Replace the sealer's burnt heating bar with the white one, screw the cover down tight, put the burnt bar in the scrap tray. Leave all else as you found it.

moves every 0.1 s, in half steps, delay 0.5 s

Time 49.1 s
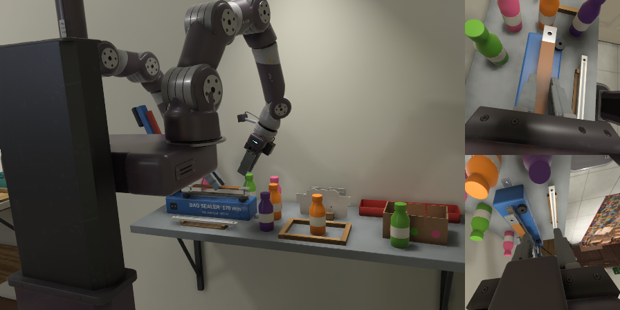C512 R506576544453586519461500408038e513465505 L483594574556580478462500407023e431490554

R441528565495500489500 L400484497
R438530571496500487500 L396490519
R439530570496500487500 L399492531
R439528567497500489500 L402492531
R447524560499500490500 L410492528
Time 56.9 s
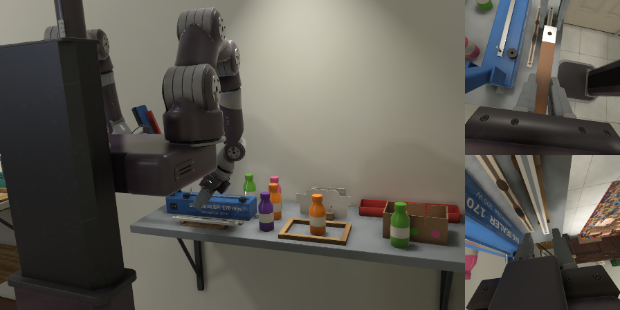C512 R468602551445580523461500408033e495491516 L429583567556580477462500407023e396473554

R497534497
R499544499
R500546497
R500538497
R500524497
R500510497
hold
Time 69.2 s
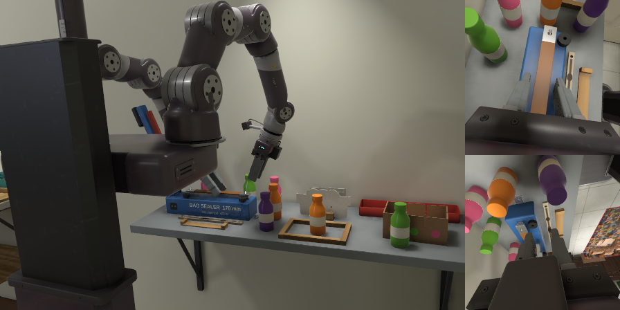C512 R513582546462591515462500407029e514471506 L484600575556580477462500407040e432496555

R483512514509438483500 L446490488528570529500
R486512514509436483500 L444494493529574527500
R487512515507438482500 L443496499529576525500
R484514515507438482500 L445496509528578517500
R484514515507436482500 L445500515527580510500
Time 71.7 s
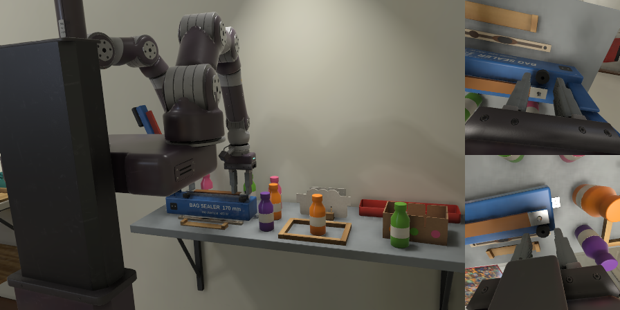C512 R503598558500600500593500462039e494483521 L453598579500600500408500538040e433481549

hold
hold
hold
L500498497
hold
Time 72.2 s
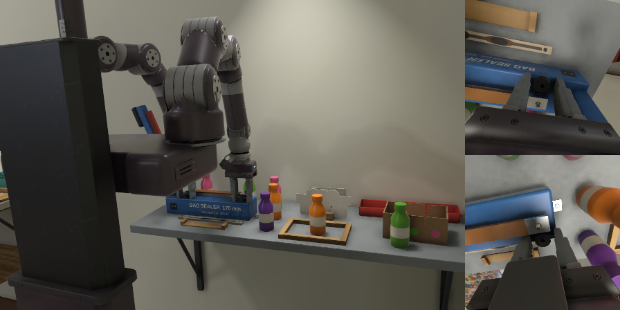C512 R503604558500600500593500462039e495487523 L453604579500600500407500538040e434486550

hold
L500498497
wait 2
R499498499500500500479 L499500499500500500479
hold
L499498499
hold
R500490497 L499490499
R500474497500500500493 L500474497500500500493
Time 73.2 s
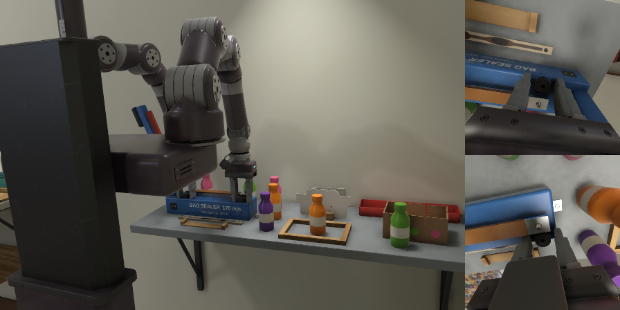C512 R503604558500600500593500462039e495487523 L453604579500600500408500538040e434486550

R499460499500496500504 L500460497500496500504
R500452500500488500500 L500452500500488500500
R500460500500468500500 L500460503500466500500
R501478504500438500500 L501478504500438500500
R503490509499416499500 L503488506500416500500
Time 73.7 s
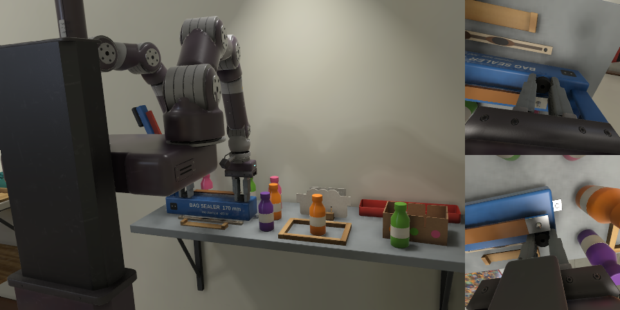C512 R503602558500600500593500462023e495486523 L453602579500600500408500538023e434485550

R504492510499404499500 L504492507500404500500
R503492509500400500500 L506492509500400500500
R503492506503398500500 L504492507500398500500
R503492506501398499500 L501492507500398500500
R503490509500400500500 L503492509500398500500
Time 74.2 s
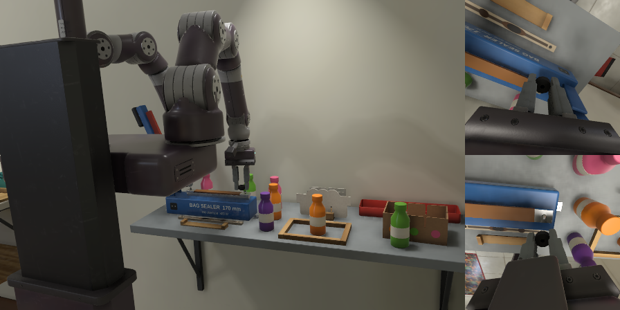C512 R504593559500600500600500496023e494479520 L453594580500600501400500503023e432478548

R503490509500398500500 L504492507500398500500
R503492509501398499500 L504492507500400500500
R501494507501398499500 L504492507500400500500
R503492506500398500500 L504492507500398500500
R503492506500408500500 L503492506500406500500
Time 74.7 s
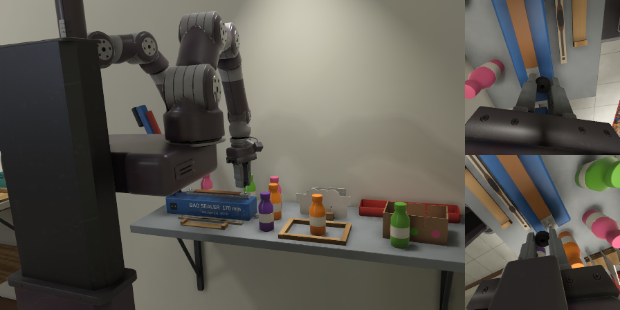C512 R505592562500600500561500580023e495479521 L455592582499600501440500420023e432478548

R503494506500424500500 L503492506500422500500
R501494504500442500500 L501494504500442500500
R501496501500462500500 L501496501500462500500
R500496500500478500500 L500496500501478501500
hold
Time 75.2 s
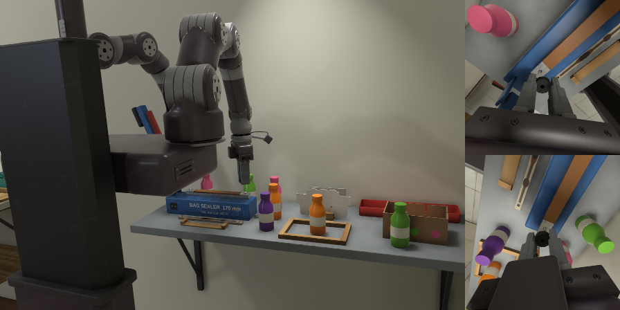C512 R506590564500600500469500595023e495479521 L456590585499600500531500405023e432478549

hold
hold
R499512499 L499514499
R499528499 L499528499
R499532499501498499500 L497532500
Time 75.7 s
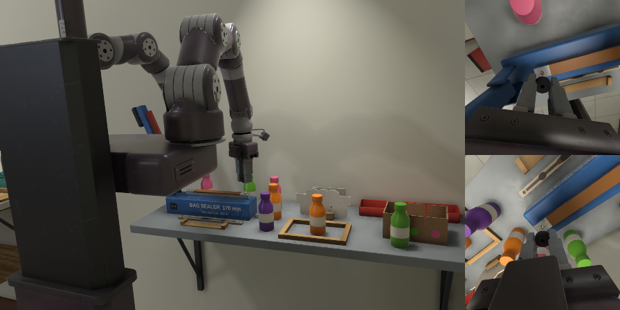C512 R506589565500600499434500575023e495479522 L457589586499600500567501425023e432478549

R499530499 L499530499
R500522497 L497524497
R500514497 L499514499
L500506497
R497502497
R497500497
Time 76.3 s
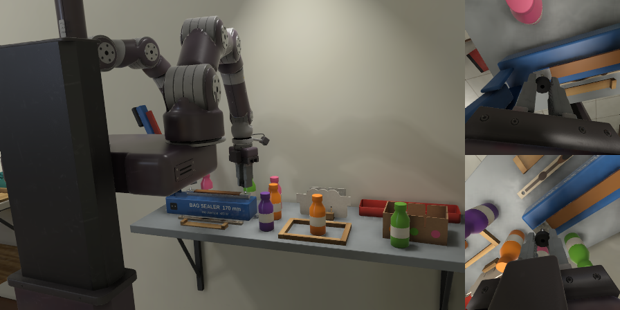C512 R506594565500600500433500575023e495483523 L456594586499600500566501425023e433482551

hold
R497500497500502500500
R497500497501508501500 L499500496499506499500
R497500497501522501500 L499500496499520499500
R497500497500556500500 L497500497500556500500
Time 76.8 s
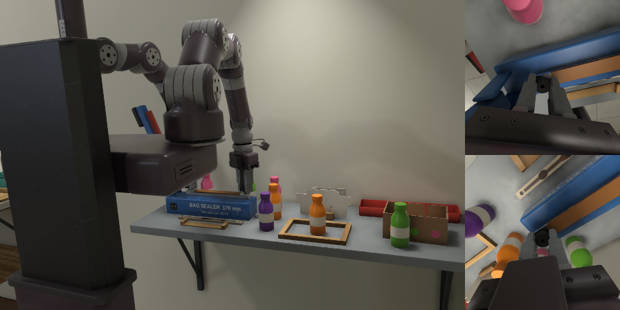C512 R507598565500600500433500574023e496486524 L456598586499600500566501425023e434485551

R497500497500590500500 L499500499500592500500
R497500497501606501500 L499500499500606500500
R497500497501610501500 L499500499500608500500
R497500497500610500500 L499502499500608500500
R497500497500610500500 L499502499500608500500
R496500499501610501500 L499502499500610500500
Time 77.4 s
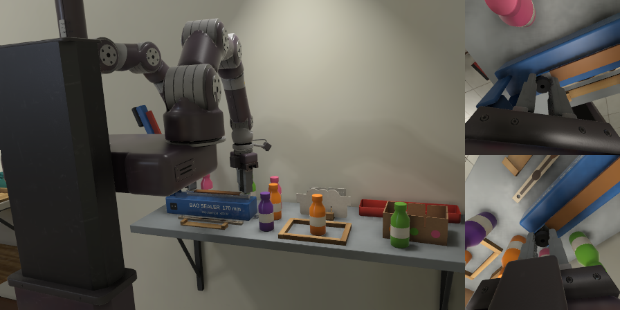C512 R507598565500600500444500583023e496486524 L456598586499600500556501417023e434485551

R497500500501608501500 L499502499499608499500
R497500500501610501500 L499502499499610499500
R497500500501610501500 L499502499501608499500
R497500500501610501500 L499502499501608499500
R497500500501612501500 L499502499500610500500
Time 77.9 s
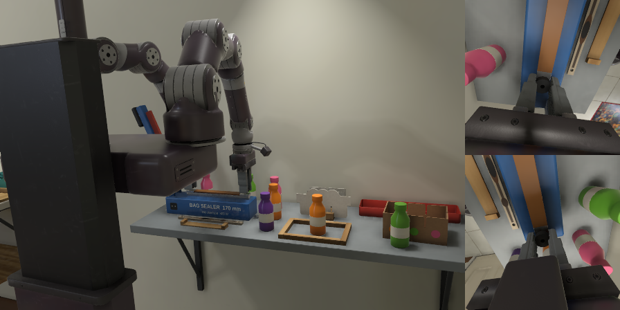C512 R507598565501600500549500587023e496486524 L456598586499600501451500413023e434485551

R499500499501612501500 L499502499500610500500
R500500500501610501500 L500502497500610500500
R500500500501610501500 L500502497500610500500
R500500500501604501500 L500502497500602500500
R500500500501564501500 L500502497500562500500
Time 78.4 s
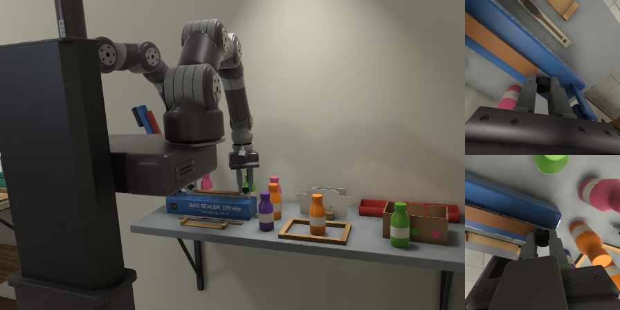C512 R506598565500600500600500503023e496486524 L456598586500600501400500497023e433485551

R500500500501522501500 L500502497500520500500
hold
hold
L499498499500500500500
hold
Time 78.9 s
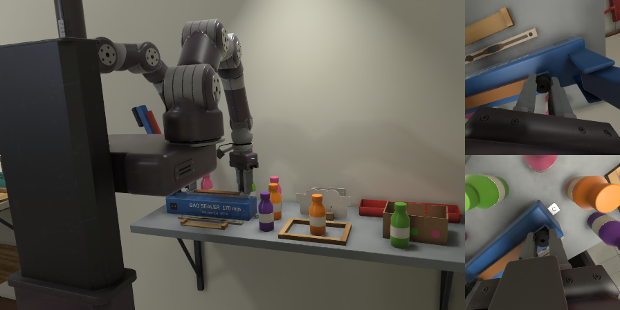C512 R506598565500600500555500416023e496486524 L456598586500600500446500584023e433485551

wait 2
R501500499500492500510 L501500499500492500510
R501500499500478500508 L500502497500476500508
R501500499501444501500 L500500497500442500500
R499498499503410500500 L500498497500410500500
R497498497501394499500 L499498499500394500500
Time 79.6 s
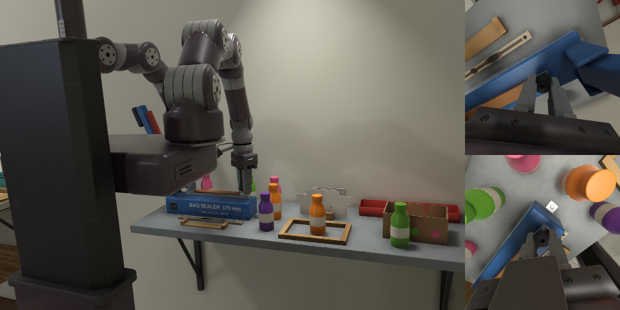C512 R506598565500600500546500411023e496486524 L456598586500600500454500589023e433485551

R497498497500390500500 L499498499500392500500
R499498499500392500500 L499498499500392500500
R500498500500390500500 L499498499500390500500
R499498499500392500500 L499498499500392500500
R500498497501392499500 L499498499500392500500
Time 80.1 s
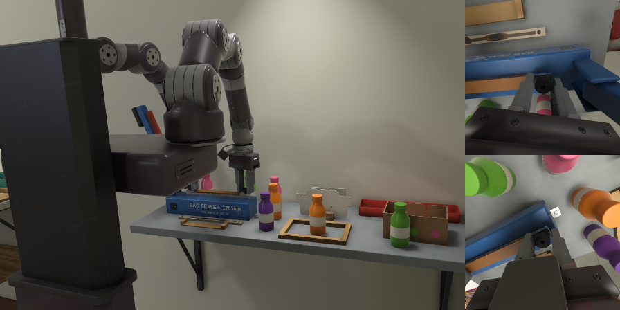C512 R506598565500600500584500446031e496486524 L457599586500600500416500554031e433485551

R500498497501390499500 L500498497500392500500
R499498499500392500500 L500498497500392500500
R499498499500392500500 L499498499500390500500
R500498497501392499500 L499498499500392500500
R500498497501392499500 L499498499500392500500
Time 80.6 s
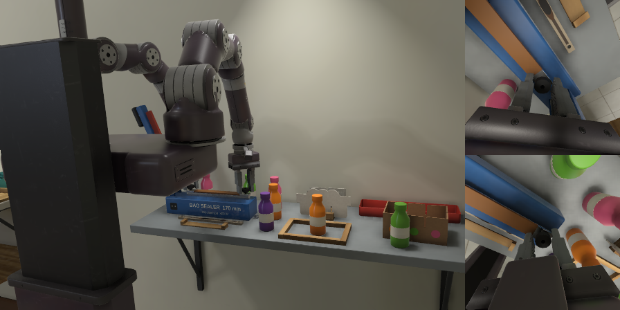C512 R506598565499600500590501544031e496486524 L456598586500600500410500456031e434485551

R499498499500392500500 L499498499500392500500
R499498499500392500500 L500498497500392500500
R499500499500398500488 L500498497500398500488
R499500499500446500500 L499498499501446501500
R499498499501500499500 L500498497501500501500
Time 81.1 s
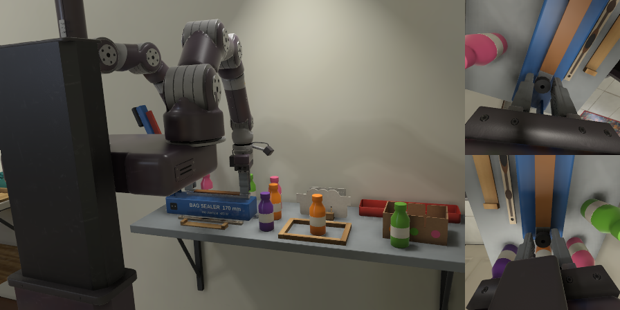C512 R506598565500600500508500600031e496485524 L456598586499600500492500400031e434485551

R500498497501552499500 L500498497500552500500
R500498497500590500500 L500498497500592500493
R500498497500608500492 L500498497500608500504
R500498497500610500500 L499498499500608500500
R499498496501608501500 L499498499501608499500
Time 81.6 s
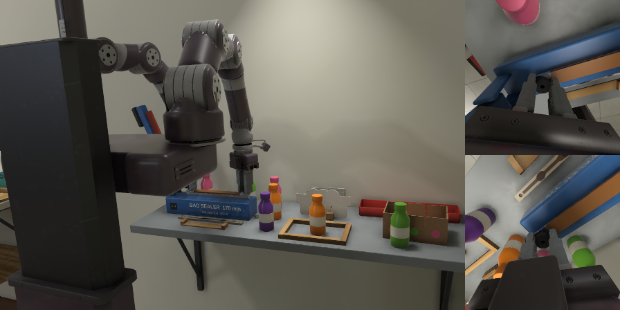C512 R506598565500600499438500578024e496486524 L456598586499600500562500422024e434485551

R499498496500608500504 L499498499501608499500
R499498496499610501500 L499498499500610500500
R499498496499610501500 L499498499500610500500
R499498496500608500500 L500498497500608500500
R499498496500608500500 L500498497500608500500
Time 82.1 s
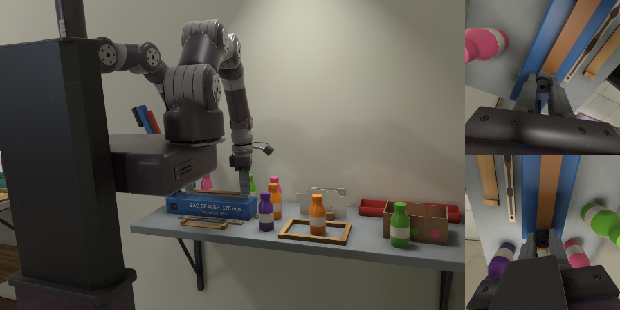C512 R506598565500600500520500598023e496486524 L456598586499600500480500402023e434485551

R499498496499610501500 L500498497501610499500
R499498496499608501500 L500498497501608499500
R499498496500608500500 L500498497500608500500
R499498496500608500500 L500498497500608500500
R499498496500608503500 L500500497501608499500
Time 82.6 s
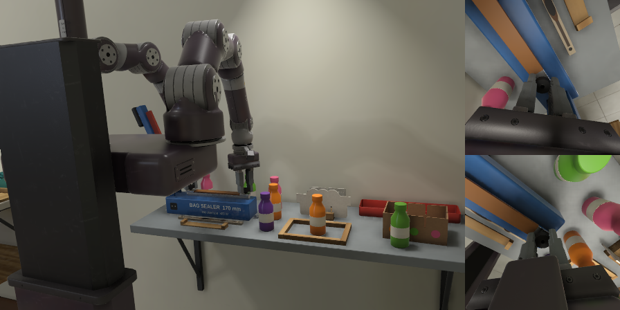C512 R506598565500600500595500532023e496485524 L456598586500600501405500468023e433485551

R497498497501600501500 L500500497500600500500
R497498497500562500500 L500498497500562500500
R497498497500522503500 L500498497499522499500
hold
R497498497500500500500
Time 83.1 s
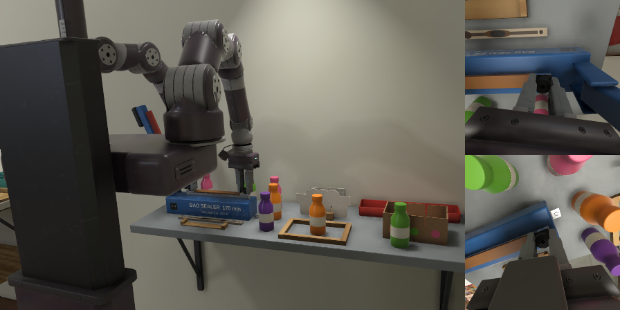C512 R506598565501600500576500435023e496485524 L456598586500600500424500565023e433485551

hold
hold
R497498497500492500510 L500498497501492499510
R497498497500478500508 L500498497500478500508
R499498496500442500500 L500498497499444499500
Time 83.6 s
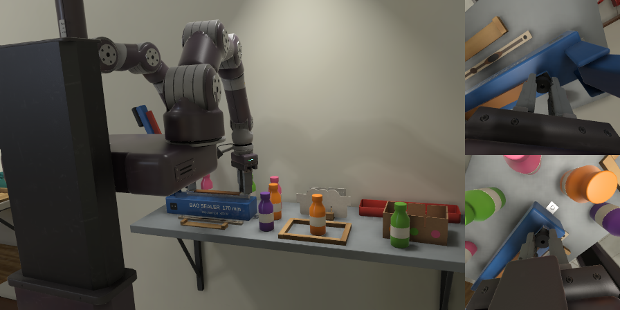C512 R506598565500600500546500411023e496486524 L456598586500600500454500589023e433485551

R500498497500408500500 L500498500500408500500
R500498500500396500500 L499500499500394500500
R500498500500392500500 L499500499500392500500
R499498499500392500500 L499498499500392500500
R497498497500392500500 L499496499500392500500
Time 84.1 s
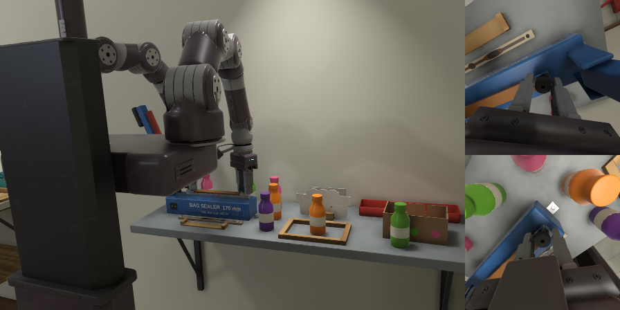C512 R506598565500600500558500418031e496485524 L456598586500600500442500582031e433485551

R499498499500390500500 L499498499500392500500
R500498497500390500500 L499498499500392500500
R500498497500390500500 L500498497500390500500
R499498499501392499500 L500498497500390500500
R499498499501394499500 L499498499500392500500
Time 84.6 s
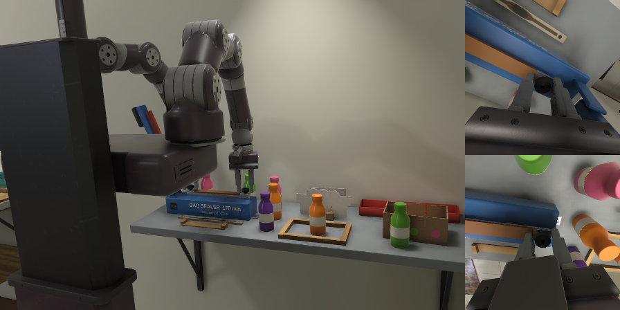C512 R506598565500600500600500504031e496485524 L456598586500600501400500495031e433485551

R499498499500392500500 L499498499500392500500
R499498499500390500500 L499498499500392500500
R500498497500390500500 L499498499500390500500
R500498497500390500500 L499498499500390500500
R499498499500400500488 L500498497500400500488
